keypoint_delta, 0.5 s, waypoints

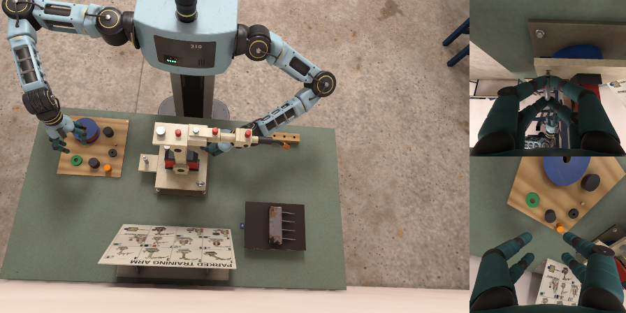R -456 1133 427, 14 97 -22, 85 -1 53, 45, tips 19 -31 131, 19 31 131, -19 30 131, -19 -30 131. L 11 1219 471, -78 62 2, -2 1 -100, 1, tips 19 9 129, 19 -8 129, -19 -5 129, -19 4 130. Base. Camera 1325, 10 94 33, 99 -11 0

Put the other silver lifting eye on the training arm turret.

R500500500496501498504500502t500500500i500500500m500501500r500499500 L504508500497496504497496495t499486493i502521488m502512495r502490495 B500500500
